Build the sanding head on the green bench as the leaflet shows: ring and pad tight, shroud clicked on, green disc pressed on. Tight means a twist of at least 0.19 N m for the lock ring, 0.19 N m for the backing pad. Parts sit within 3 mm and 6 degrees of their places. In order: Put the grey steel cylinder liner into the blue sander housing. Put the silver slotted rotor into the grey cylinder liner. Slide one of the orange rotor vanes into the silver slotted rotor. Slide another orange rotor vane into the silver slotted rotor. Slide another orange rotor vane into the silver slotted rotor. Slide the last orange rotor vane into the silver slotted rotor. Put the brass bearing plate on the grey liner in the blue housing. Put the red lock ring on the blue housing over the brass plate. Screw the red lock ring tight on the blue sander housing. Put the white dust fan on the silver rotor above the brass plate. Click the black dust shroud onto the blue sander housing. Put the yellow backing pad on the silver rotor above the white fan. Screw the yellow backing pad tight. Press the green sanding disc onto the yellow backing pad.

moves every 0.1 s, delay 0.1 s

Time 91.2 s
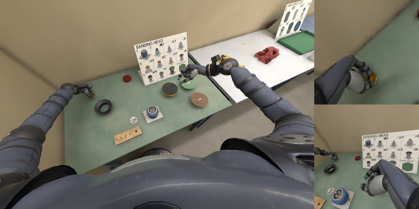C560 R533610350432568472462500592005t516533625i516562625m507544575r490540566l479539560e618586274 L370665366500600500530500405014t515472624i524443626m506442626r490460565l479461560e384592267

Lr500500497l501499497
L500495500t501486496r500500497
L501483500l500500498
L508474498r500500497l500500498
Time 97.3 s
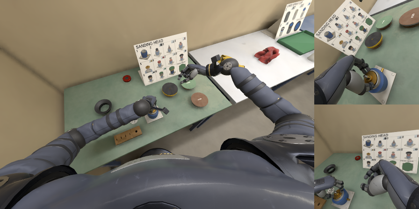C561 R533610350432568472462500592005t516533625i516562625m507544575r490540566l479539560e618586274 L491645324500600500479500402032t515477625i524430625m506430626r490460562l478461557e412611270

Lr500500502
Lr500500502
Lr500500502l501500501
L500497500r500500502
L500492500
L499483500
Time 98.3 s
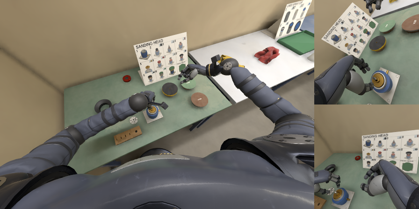C560 R533610350432568472462500592005t516533625i516562625m507544575r490540566l479539560e618586274 L488634325500600500481500402040t515480625i524426625m506426626r490460566l479461560e411609273

L456494519500491500500t500520500i500480500m500480500e474488495
L454496520500491500500
L454497520500491500500
L455497520500491500500
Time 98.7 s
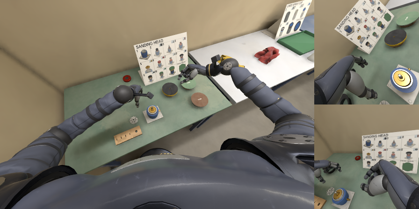C561 R533610350432568472462500592005t516533625i516562625m507544575r490540566l479539560e618586274 L469631334500600500494500400085t515503625i524403625m507403626r490460566l479461560e400604271

L455497520500490500500
L456497520500490500500
L457497519500491500500
L462497517500492501500e485488497
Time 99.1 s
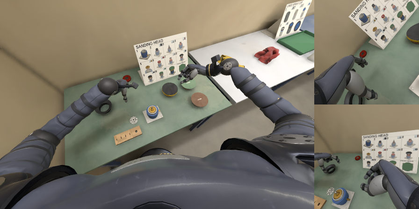C560 R533610350432568472462500592005t516533625i516562625m507544575r490540566l479539560e618586274 L449630343501600500509500400086t515503625i524403625m507403626r490460566l479461560e392600267

L467497514500493501500
L472497512500495500500
L475498511500497500500
L479498509
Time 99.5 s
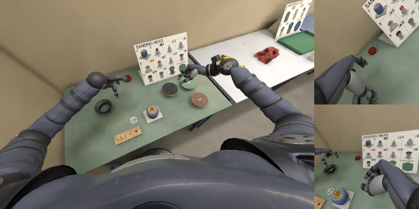C561 R533610349432568472462500592005t516533625i516562625m507544575r490540566l479539560e618586274 L435629349500600500518500402086t515503625i524403625m507403626r490460566l479461560e386596266

L485499507
L491499504
L496499501
hold
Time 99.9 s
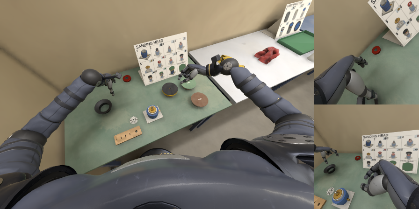C561 R533609349432568472462500592005t516533625i516562625m507544575r490540566l479539560e618586274 L430628352500600500518500402086t515503625i524403625m507403626r490460566l479461560e384594265

hold
hold
B502500495
B508500481
L501500501 B515500463
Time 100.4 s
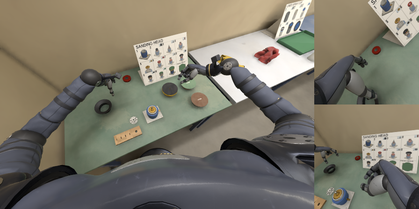C560 R533609350432568472462500592005t516533625i516562625m507544575r490540566l479539560e618586274 L430628352500600500518500402086t515503625i524403625m507403626r490460566l479461560e384594265

R502501503 L502501504500500500500 B519499452
R503502503 B520499451
R502501501 B517499462
B509500480
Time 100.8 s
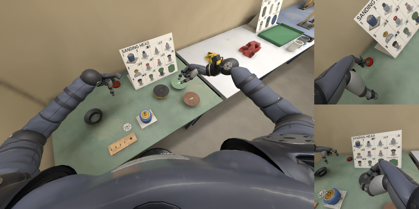C561 R533610349432568472462500592005t516533625i516562625m507544575r490540566l479539560e618586273 L430628352500600500518500402086t515503625i524403625m507403626r490460566l479461560e384594265

hold
R496497496 L497498494
hold
hold
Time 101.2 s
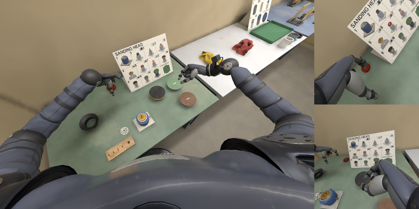C560 R533609350432568472462500592005t516533625i516562625m507544575r490540566l479539560e618586274 L430628352500600500518500402086t515503625i524403625m507403626r490460566l479461560e384594266

L501501503
hold
hold
hold
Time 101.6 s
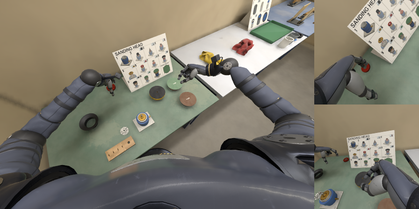C561 R533610350432568472462500592005t516533625i516562625m507544575r490540566l479539560e618586273 L429628352500600500518500402086t515503625i524403625m507403626r490460566l479461560e384594264

hold
L499501502
L493508510
L486515519
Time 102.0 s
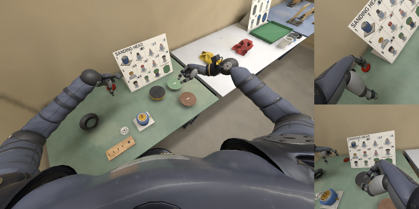C560 R533609350432568472462500592005t516533625i516562625m507544575r490540566l479539560e618587274 L429628352500600500518500402086t515503625i524403625m507403626r490460566l479461560e384594265

L478522528500499500500
L473527534
L471530537500499500500
L471529538501498500500
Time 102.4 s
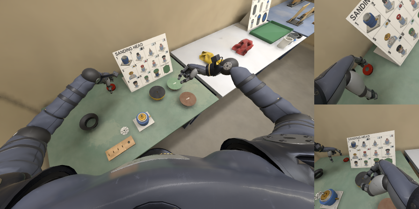C560 R533609350432568472462500592005t516533625i516562625m507544575r490540566l479539560e618586274 L421637364500600499519499402086t515503625i524403625m507403626r490460566l479461560e387594269

L473528536
L475526532
L480524525501499500500
L486521518
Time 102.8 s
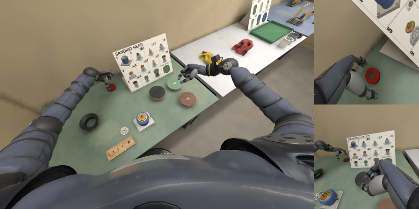C561 R533609350432568472462500592005t516533625i516562625m507544575r490540566l479539560e618586274 L409650379500600499521499402086t515503625i524403625m507403626r490460566l479461560e395594277

L492518510
L497515503
L500508500
hold
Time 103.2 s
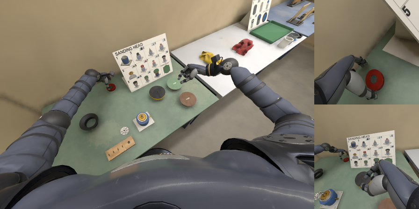C561 R533609350432568472462500592005t516533625i516562625m507544575r490540566l479539560e618586274 L405658384501600500521500402086t515503625i524403625m507403626r490460566l479461560e400594282

L500500500
hold
L500501500
L500508500
L500515500
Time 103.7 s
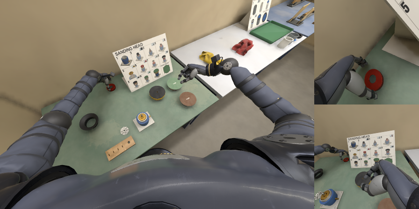C561 R533609350432568472462500592005t516533625i516562625m507544575r490540566l479539560e618586274 L405659385500600500521500402086t515503625i524403625m507403626r490460566l479461560e401595282

L501516500
L501512500500500501500t500498500i500504500m500503500
L500509499t500497500i500505500m500504500
L500506499m500504500
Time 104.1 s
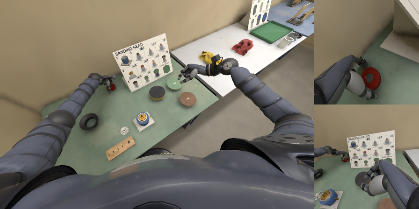C561 R533609350432568472462500592005t516533625i516562625m507544575r490540566l479539560e618586274 L405665385500600500521500402085t515503625i524404625m507403626r490460566l479461560e404596283

Lt500497500i500504500m500504500
Li500505500m500504500
Lt500497500m500505500
Li500505500m500505500
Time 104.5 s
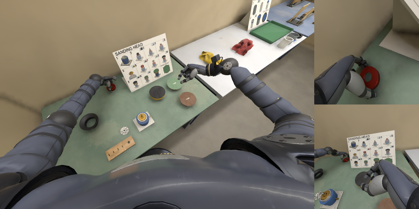C560 R533609350432568472462500592005t516533625i516562625m507544575r490540566l479539560e618587274 L405666385500600500521500402075t515499625i524410625m506408626r490460566l479461560e404596284

L500500500t500498500i500505500m500505500
Lt500498500i500505500m500505500
Li500505500m500505500
Lt500502500i500499500m500505500
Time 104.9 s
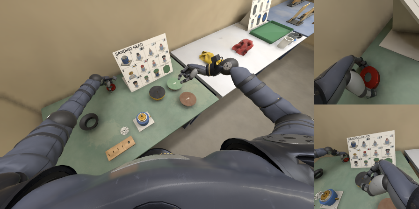C560 R533609350432568472462500592005t516533625i516562625m507544575r490540566l479539560e618586274 L405666385500600500521500402067t515497625i524415625m506414626r490460566l479461560e404596284

Li500499500m500505500
Lt500497500i500502500m500502499
Lt500486500i500507500m500504499r500500498l500500498
Lt501477499i499511499m500507498r500500497
Lt501478499i499510499m500510498l501500497
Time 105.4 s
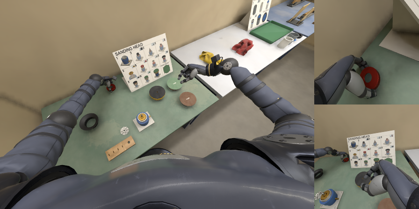C561 R533609350432568472462500592005t516533625i516562625m507544575r490540566l479539560e618586274 L405666385500600500521500402065t515497625i524417626m506417625r490460565l479461559e405596284

Lt501478499i499512499m500512498r500500497
Lr500500497l501500498
Ll500500498
Lr500500497l500500498
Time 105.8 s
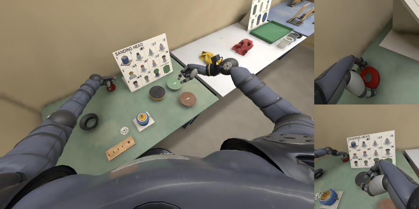C561 R533609350432568472462500592005t516533625i516562625m507544575r490540566l479539560e618586274 L405666385500600500521500402063t515496625i524418625m507418625r490460561l479460556e405596284

hold
Lr500499497l500499498
L500497500
L500487499
L502476497r500499499l500499498e484495493
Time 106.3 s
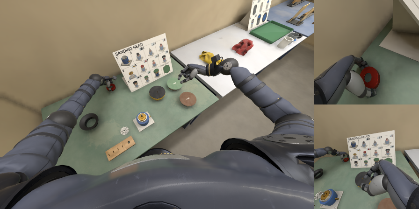C561 R533609350432568472462500592005t516533625i516562625m507544575r490540566l479539560e618586274 L405665384500600500521500402063t515496625i524418625m507418625r490459558l479459553e404596283

L509471486
L517471474
L524475465r499499499
L529479462499502499500
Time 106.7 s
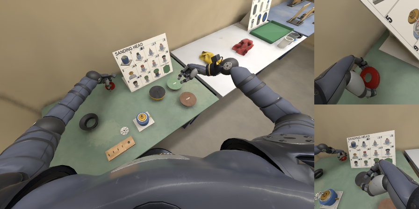C561 R533609350432568472462500592005t516533625i516562625m507544575r490540566l479539560e618586274 L410653377499600501521501402063t515496625i524418625m507418625r490459557l478459551e395596277

L534483461499505499500
L537486462499508500500
L538488463499510500500
L538489463499510500500e492500486
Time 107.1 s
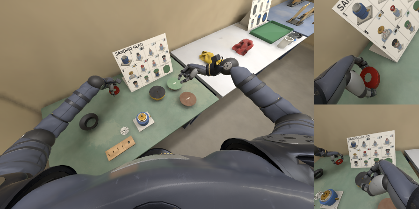C561 R533609350432568472462500592005t516533625i516562625m507544575r490540566l479539560e618586274 L425646360499600500513500401063t515496625i524418625m507418625r490458556l478459551e388598266

L539489462499510499500e494500488
L539488463500510499500e497502490
L539489463499510500500e499504493
L539489463499509500500e502505495
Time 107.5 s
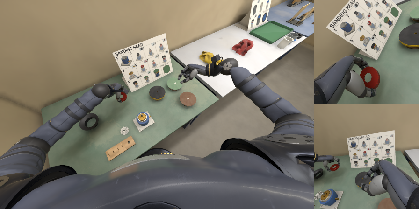C560 R533610350432568472462500592005t516533625i516562625m507544575r490540566l479539560e618587274 L442641343500600501498501400063t515496625i524418625m507418625r490458556l478459551e386599260

L540489463499509500500e504506497
L539488463500510500500
L538489463499510500500
L536489465499509499500
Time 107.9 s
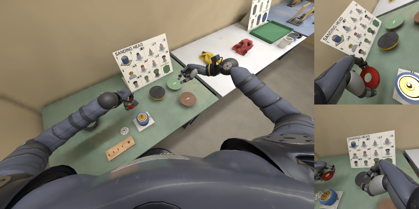C561 R533610350432568472462500592005t516533625i516562625m507544575r490540566l479539560e618587274 L458636327499600501484500401063t515496625i524418625m507418625r490458556l478459551e387602258

L533490470500508499500
L528492474500507500500
L522496479499506500500
L516500485499504500500
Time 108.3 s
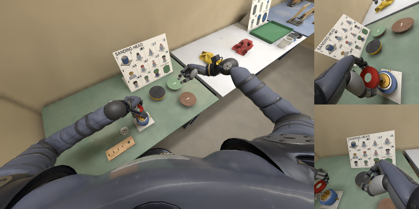C560 R533610350432568472462500592005t516533625i516562625m507544575r490540566l479539560e618587274 L472632314500600501473500404063t515496625i524418625m507418625r490458556l478459551e393606259

L508506492
L502510497500501500500
L500507499
hold
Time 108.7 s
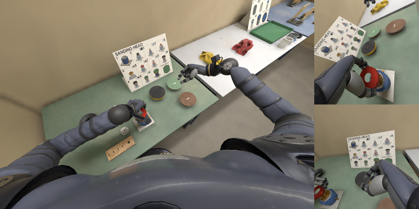C561 R533610350432568472462500592005t516533625i516562625m507544575r490540566l479539560e618587274 L475635310500600500470500405063t515496625i524418625m507418625r490458556l478459551e395608258

L500500500
hold
L500501500
L500504501
L501507502t502478499r500499499
L502507502
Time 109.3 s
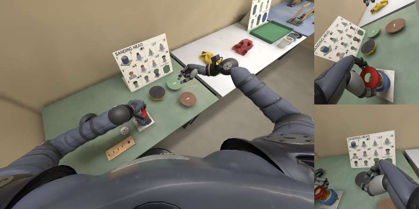C561 R533610350432568472462500592005t516533625i516562625m507544575r490540566l479539560e618587274 L475636311500600500470500405063t515496625i524418625m507418625r490458556l478459551e395608258

L501507501
L500511500
L500515500e498501496
L500515500e498501497
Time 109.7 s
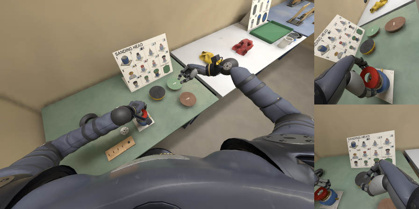C561 R533610350432568472462500592005t516533625i516562625m507544575r490540566l479539560e618587274 L476640311500600500470500405063t516496625i524418625m507418625r490457556l478459551e395609256

L500513500
L500509500
L500506500
L500505499
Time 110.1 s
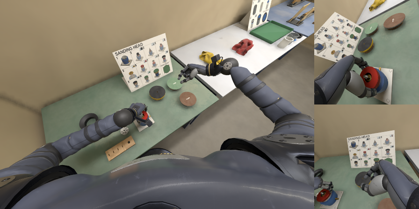C561 R533609350432568472462500592005t516533625i516562625m507544575r490540566l479539560e618586274 L476645311500600500470500405063t516496625i524418625m507418625r490457556l478459551e395609255

L500505499
L500503500
L500501500
hold
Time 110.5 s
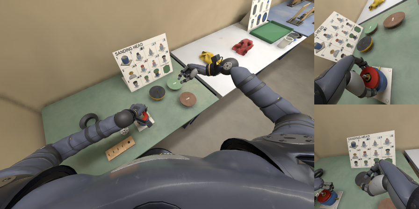C560 R533609350432568472462500592005t516533625i516562625m507544575r490540566l479539560e618586274 L476647311500600500470500405063t516496625i524418625m507418625r490457556l478459551e395610254

hold
L501501500500522500500
L501501499500543500500t500477498m500510498
L501501499499550500500
L501501499499550500500
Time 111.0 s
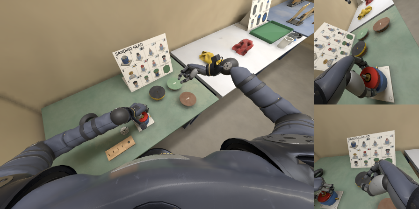C560 R533609350432568472462500592005t516533625i516562625m507544575r490540566l479539560e618586274 L476647311499600500442500419063t515496625i524418625m506418625r490457556l478459551e388603258

L500501499499548499500
L501501499499546499500e495461537
L500501499500546500500e503461542
L499501499500545500500
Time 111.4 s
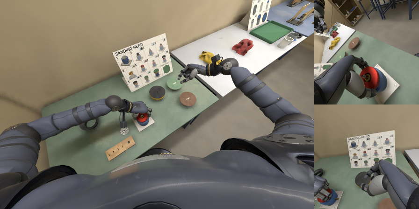C560 R533609350432568472462500592005t516533625i516562625m507544575r490540566l479539560e618586274 L476647311500600500402500478063t515496624i524419625m507418625r490457556l478459551e383587271

L499501499499546500500
L499501499499549500500
L499501499499552500500
L499501499500553501500e538495532
